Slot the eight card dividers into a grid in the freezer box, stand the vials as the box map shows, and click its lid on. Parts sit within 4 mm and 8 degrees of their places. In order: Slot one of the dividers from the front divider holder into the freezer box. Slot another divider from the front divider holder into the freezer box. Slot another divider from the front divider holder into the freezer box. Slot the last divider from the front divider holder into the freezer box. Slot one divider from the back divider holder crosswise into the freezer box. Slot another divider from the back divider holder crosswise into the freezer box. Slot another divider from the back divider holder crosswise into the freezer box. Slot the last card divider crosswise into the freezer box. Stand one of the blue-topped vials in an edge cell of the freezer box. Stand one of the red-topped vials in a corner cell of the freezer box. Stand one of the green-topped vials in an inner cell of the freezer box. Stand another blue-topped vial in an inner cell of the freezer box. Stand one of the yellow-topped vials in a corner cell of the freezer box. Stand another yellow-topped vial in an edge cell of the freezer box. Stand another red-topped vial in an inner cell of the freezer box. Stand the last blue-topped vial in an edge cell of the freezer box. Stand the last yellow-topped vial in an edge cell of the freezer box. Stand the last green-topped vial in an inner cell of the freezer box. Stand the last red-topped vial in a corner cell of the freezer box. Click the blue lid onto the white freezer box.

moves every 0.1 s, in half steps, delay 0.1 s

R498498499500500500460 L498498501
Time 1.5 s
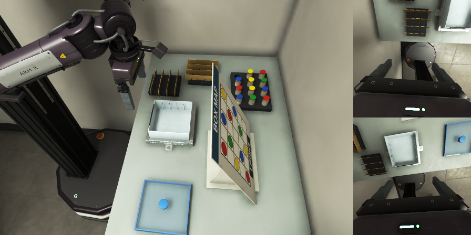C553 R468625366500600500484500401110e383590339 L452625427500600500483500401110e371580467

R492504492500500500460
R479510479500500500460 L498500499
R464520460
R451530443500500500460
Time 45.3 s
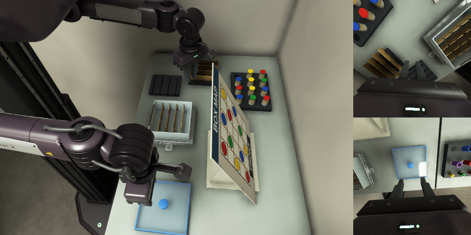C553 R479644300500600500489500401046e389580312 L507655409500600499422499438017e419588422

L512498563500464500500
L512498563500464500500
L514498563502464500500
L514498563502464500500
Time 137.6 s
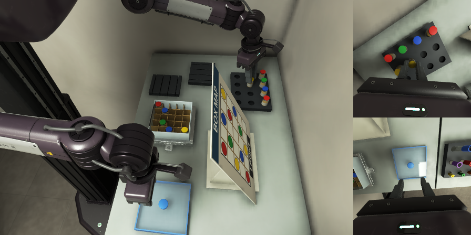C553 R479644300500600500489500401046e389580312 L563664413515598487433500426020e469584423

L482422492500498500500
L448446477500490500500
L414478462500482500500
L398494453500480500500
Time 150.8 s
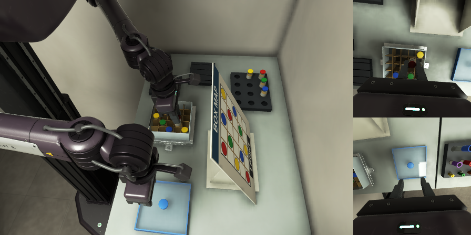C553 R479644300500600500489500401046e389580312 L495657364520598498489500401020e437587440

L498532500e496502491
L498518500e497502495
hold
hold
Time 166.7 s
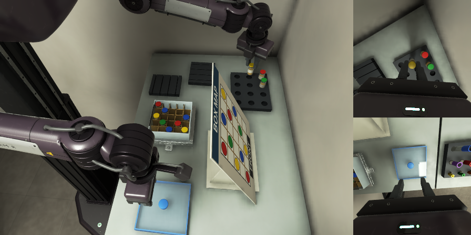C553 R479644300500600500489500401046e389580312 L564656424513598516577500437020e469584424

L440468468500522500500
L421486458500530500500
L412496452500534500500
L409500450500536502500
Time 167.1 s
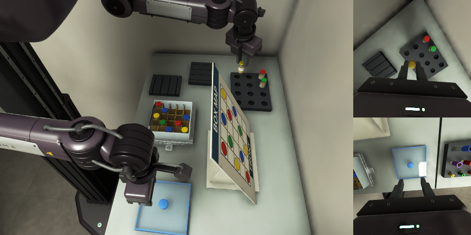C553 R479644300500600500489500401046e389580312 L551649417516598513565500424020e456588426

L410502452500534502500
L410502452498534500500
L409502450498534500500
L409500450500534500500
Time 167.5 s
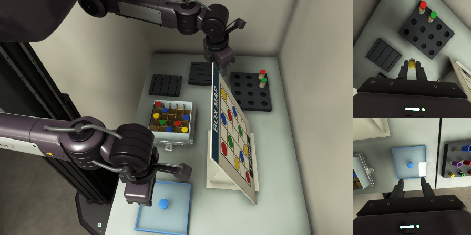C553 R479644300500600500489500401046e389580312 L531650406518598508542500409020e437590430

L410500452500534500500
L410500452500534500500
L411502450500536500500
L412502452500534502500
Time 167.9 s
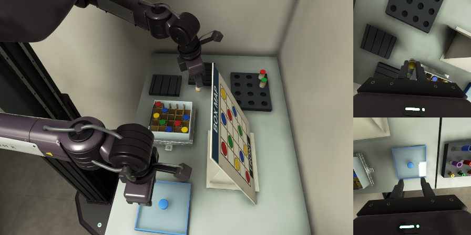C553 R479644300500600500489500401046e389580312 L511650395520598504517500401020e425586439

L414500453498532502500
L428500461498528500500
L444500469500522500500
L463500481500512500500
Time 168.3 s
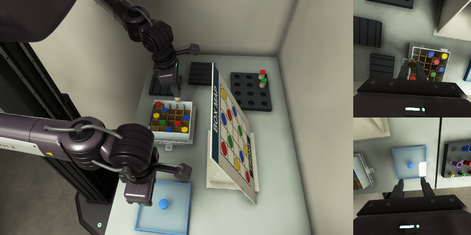C553 R479644300500600500489500401046e390580312 L494650385520598499494500400020e422581450

L482500492500506500500
L493500497
hold
L498498498
hold
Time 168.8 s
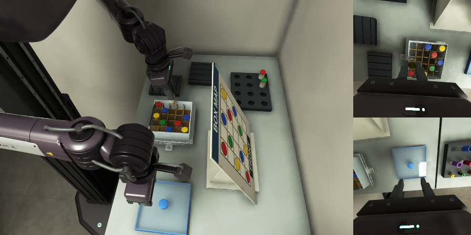C553 R479644300500600500489500401046e390580312 L491650384520598498489500401020e424580453

hold
hold
hold
L498508500
L500516500e504500501
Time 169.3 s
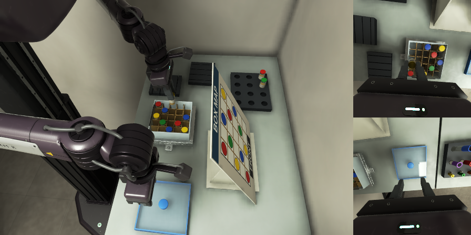C553 R479644300500600500489500401046e390580312 L491650383520598498489500401020e424580453

L500518498e506502501
L500520500e503502497
L500522500e502502498
L498526500e503502497
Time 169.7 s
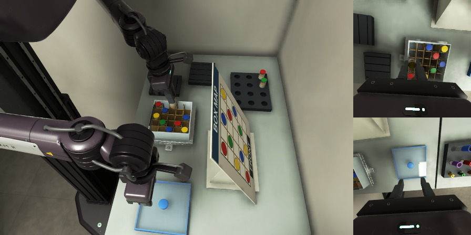C553 R479644300500600500489500401046e390580312 L491655383520598498489500401020e425581453

L498528498e503504497
L498526500500502500500e503502497
L498516500
hold
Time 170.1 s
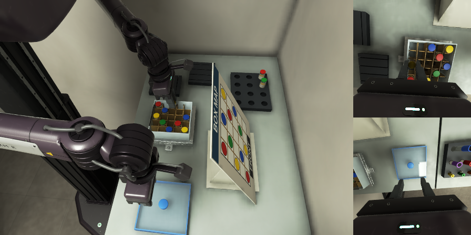C553 R479644300500600500489500401046e390580312 L491661383520598498488500401020e426581452

hold
L498502498498500500510
L498502498498500500507
hold
hold
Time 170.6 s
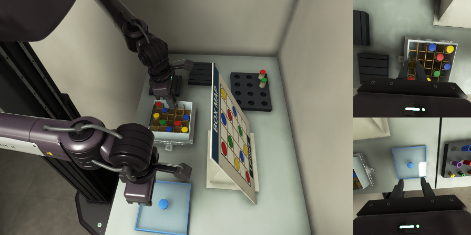C553 R479644300500600500489500401046e390580312 L491661383519598498488500401020e426581452

hold
hold
L503490503
L514472507500498500500
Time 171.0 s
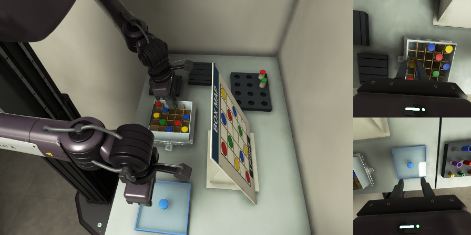C553 R479644300500600500489500401046e390580312 L491661383519598497488500401027e426581452

L540468514500496498500
L573482523500494498500
L593494533500492500500
L602498535500490500500
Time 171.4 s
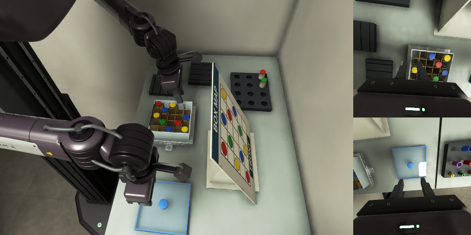C553 R479644300500600500489500401046e390580312 L500656386520598498491499400027e424583447

L602498535500490500506
L602498537502492500500
L602498537502492500500
L602498535500490500500
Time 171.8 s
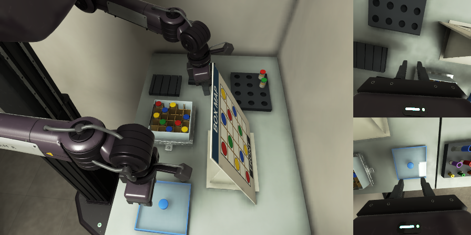C553 R479644300500600500489500401046e390580312 L523656394520598499498500400031e432589433

L602498535500490498500
L602498535500492498500
L602496537500492500500
L600496535500490500500
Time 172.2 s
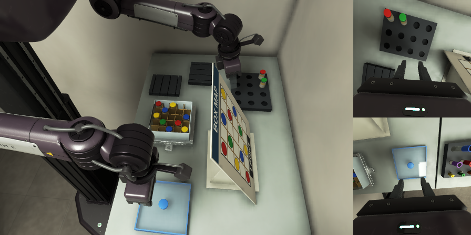C553 R479644300500600500489500401046e389580312 L546656402520598501505500400033e450589426

L598498534502490498500
L596502534502492498500
L574510529500494500500
L543522517500496500500
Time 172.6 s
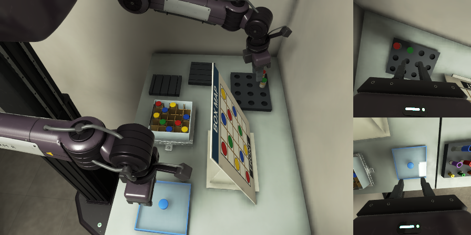C553 R479644300500600500489500401046e389580312 L569657410519598502512500401033e471583424

L513524505
L500510502
hold
hold
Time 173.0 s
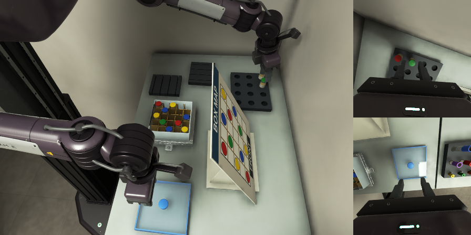C553 R479644300500600500489500401046e389580312 L575661412519598502514500401033e479579423

hold
hold
hold
hold
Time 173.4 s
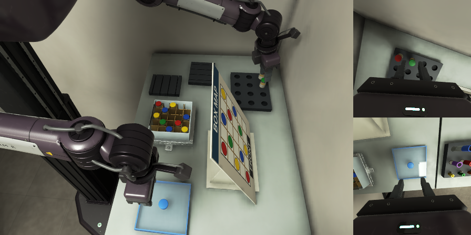C553 R479644300500600500489500401046e389580312 L575661412519598502514500401033e479579423

L496510499
L496522499
L498522498500500498500
L498516498
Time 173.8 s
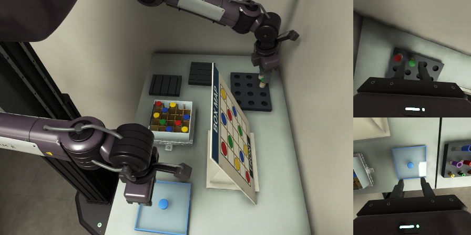C553 R479644300500600500489500401046e389580312 L574664412519598502513500401033e480579423

L498508498
hold
L498498500
L496498501500500500483
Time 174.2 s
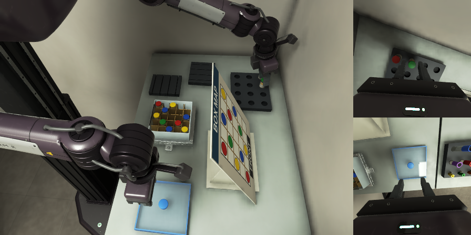C553 R479644300500600500489500401046e389580312 L575666412520598502514500401033e480578422

hold
hold
hold
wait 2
L498498500502500500495
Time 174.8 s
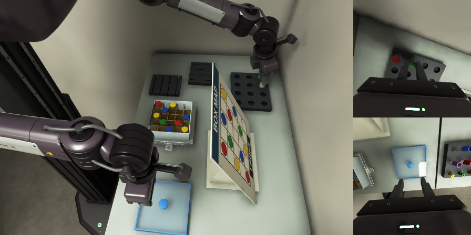C553 R479644300500600500489500401046e389580312 L574666412520598502514500401020e480578422

hold
L498498500500500500500
hold
hold
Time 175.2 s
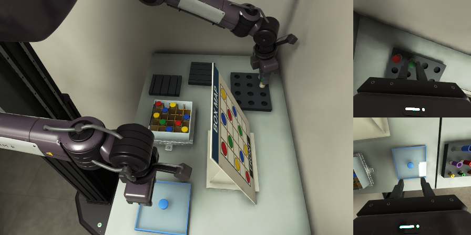C553 R479644300500600500489500401046e389580312 L574666412520598503514500401020e480578422

L498478498
L496454499
L492432500
L481424498
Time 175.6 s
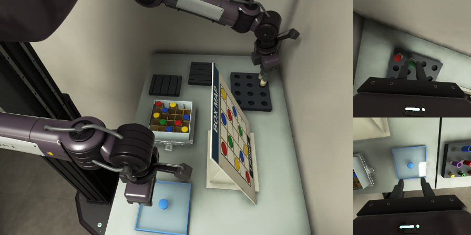C553 R479644300500600500489500401046e389580312 L574659412520598503513500401020e478579423

L444444490500504500500
L406476484500508500500
L389496481500510500500
L387500480500508500500
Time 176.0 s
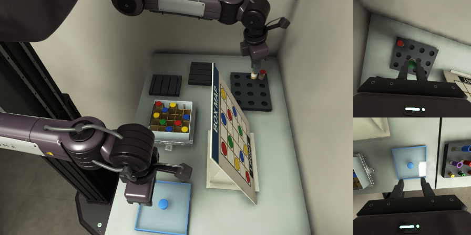C553 R479644300500600500489500401046e389580312 L560650409521598502510500400020e463586424

L388502475500508502500
L391502471500510502500
L395502462498510500500
L398502455498510500500
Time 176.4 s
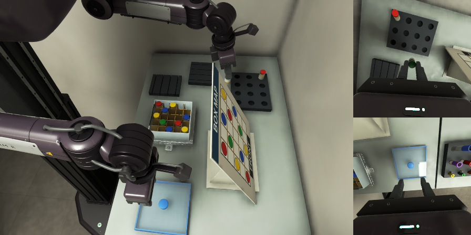C553 R479644300500600500489500401046e389580312 L536650403521598501503500400020e441590427

L401502448500510500500
L405502441500508500500
L408502436500508502500
L414502433500508502500
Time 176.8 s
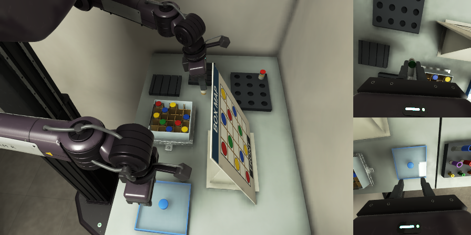C553 R479644300500600500489500401046e389580312 L515650391521598499496500400020e427587436

L418502436500508500500
L430500444498508500500
L451500462498506500500
L469500478500504500500
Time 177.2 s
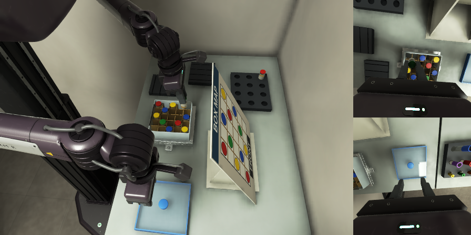C553 R479644300500600500489500401046e390580312 L499651378520598498490500401020e429584447

L483500489
hold
hold
hold
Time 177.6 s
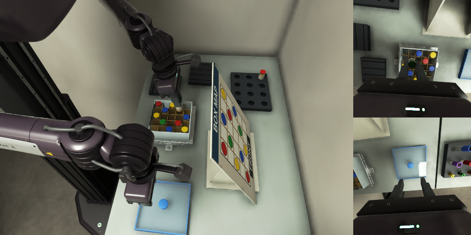C553 R479644300500600500489500401046e389580312 L496651376520598498489500401020e431584449

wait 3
L498508502e504502499
L500516502e502502500
L500520502e502502498
L498520500e503500497
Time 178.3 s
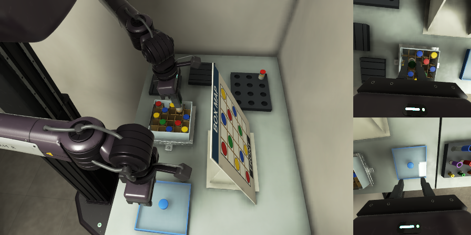C553 R479644300500600500489500401046e389580312 L496653377520598498489500401020e431584448

L498528500e506500499
L498534500e507502496
L498536500e507504494
L498530500e507504494
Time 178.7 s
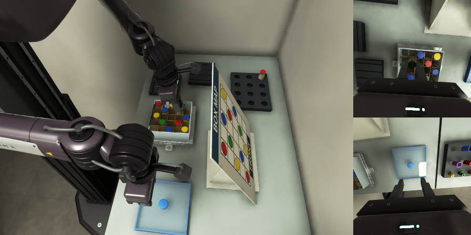C553 R479644300500600500489500401046e389580312 L496659377520598498489500401020e432584448

L498516500e503502497
L498504500e502500500
hold
L498500500500500502500
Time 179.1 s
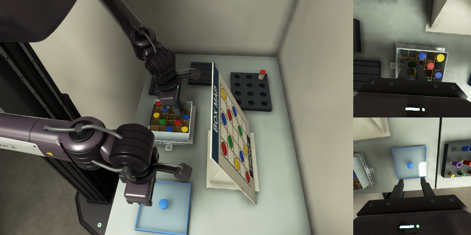C553 R479644300500600500489500401046e389580312 L496663376520598498489500401020e433585447

hold
L498498500
L498498500500500500510
L498500500500500498507
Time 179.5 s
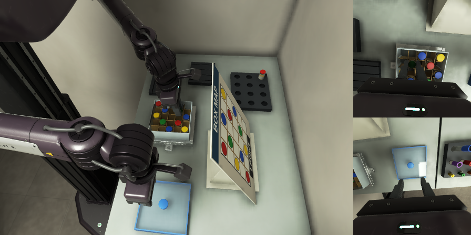C553 R479644300500600500489500401046e389580312 L496663377519598498489500401020e433585447

hold
L498498500500500500500
hold
hold
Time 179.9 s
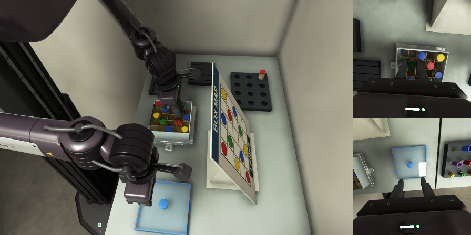C553 R479644300500600500489500401046e389580312 L496663377520598498489500401027e433585447

L498496500
L500478502
L508460507
L532462524500498500500
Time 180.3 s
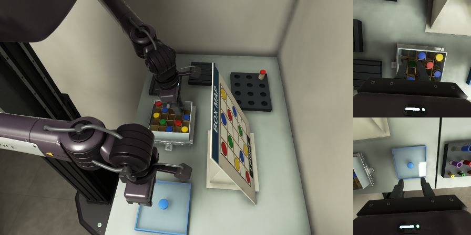C553 R479644300500600500489500401046e389580312 L497660377520598498489500401027e432584447

L558476542500494500500
L575488553500492500500
L582496558500492500506
L587500559500492500500
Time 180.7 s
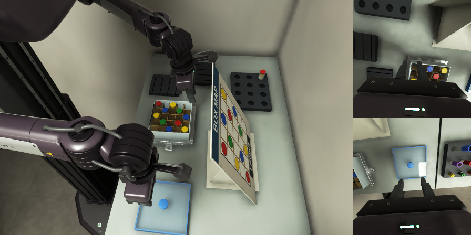C553 R479644300500600500489500401046e390580312 L510656386519598499493500400027e429586442

L587500559500492500500
L588498556500492498500
L588498554500492498500
L589498552502492500500
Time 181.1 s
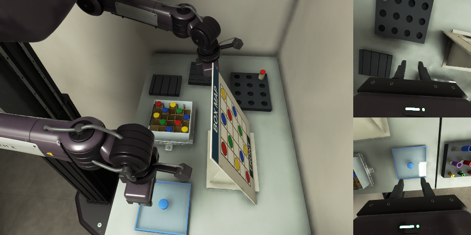C553 R479644300500600500489500401046e389580312 L530656399520598499499499400033e435589432

L591498552502490500500
L591496550500492498500e583492494
L591496550500492498500
L593498549502492500500
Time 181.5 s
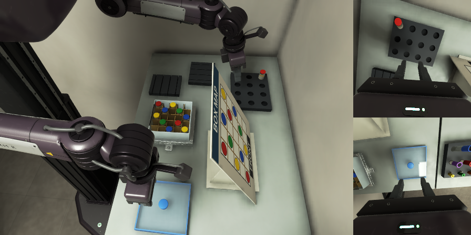C553 R479644300500600500489500401046e389580312 L550656410520598501506499400033e451589428

L591498543500492500500
L587500542500492498500
L578504538502492498500
L551516526502494500500
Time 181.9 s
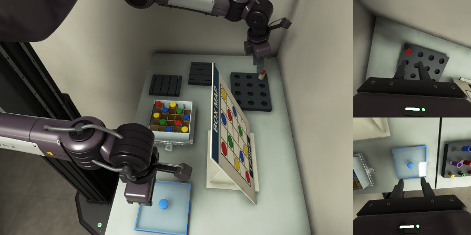C553 R479644300500600500489500401046e389580312 L571657420519598502512499401033e471583428

L521524514
L503518505
hold
hold
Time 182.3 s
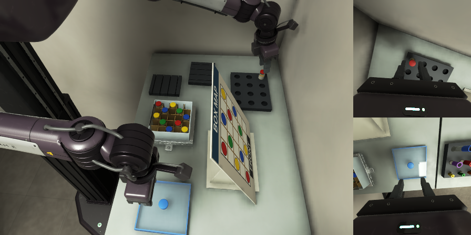C553 R479644300500600500489500401046e389580312 L576661423519598503514500401033e480578428

hold
hold
hold
L498498498
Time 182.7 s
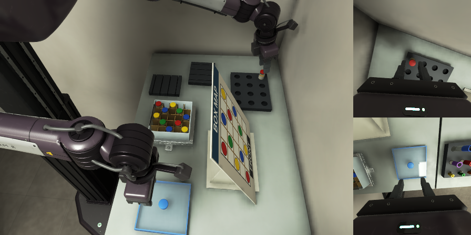C553 R479644300500600500489500401046e389580312 L576661423519598503514500401033e480578428

hold
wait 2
L498510498
L497520497
L497522497
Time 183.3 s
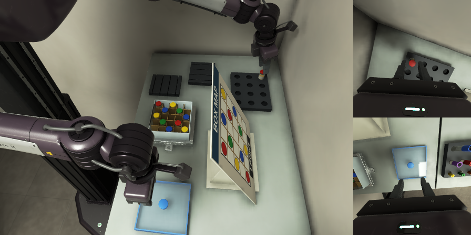C553 R479644300500600500489500401046e389580312 L576662423519598503514500401033e481577428

L496518499
hold
L496500501
L496498501500500498483
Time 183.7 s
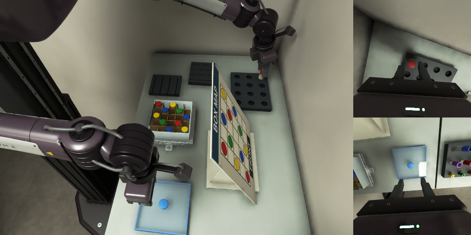C553 R479644300500600500489500401046e389580312 L576666422519598503514500401033e482577427

hold
hold
hold
hold
hold
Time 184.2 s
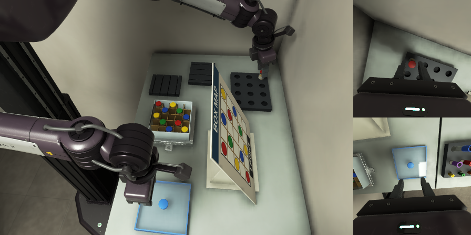C553 R479644300500600500489500401046e389580312 L576666423520598503514500401033e481577427

hold
hold
hold
L498498498500500500495
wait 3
L498478500
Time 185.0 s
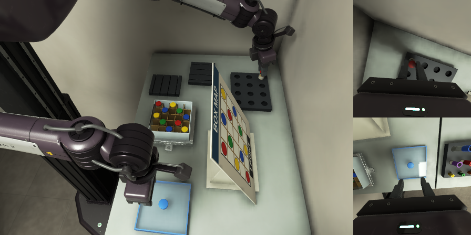C553 R479644300500600500489500401046e389580312 L576666422520598503514500401020e482577427

L498456498
L496436499
L489426494
L457444481500504500500
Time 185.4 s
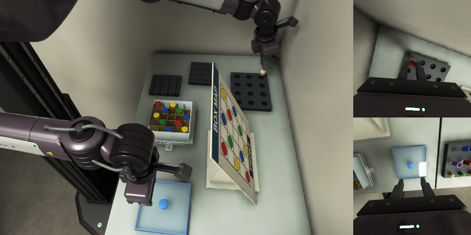C553 R479644300500600500489500401046e389580312 L575655422520598503514500401020e478579428

L424472463500508502500
L406490455500510502500
L401496452500510500500
L401502452498510500500
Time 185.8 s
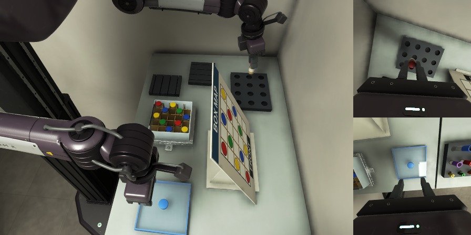C553 R479644300500600500489500401046e389580312 L559649415520598502508500400020e463586427

L404502454498508500500
L406502455500508500500
L406502453500510500500
L406500453500510502500
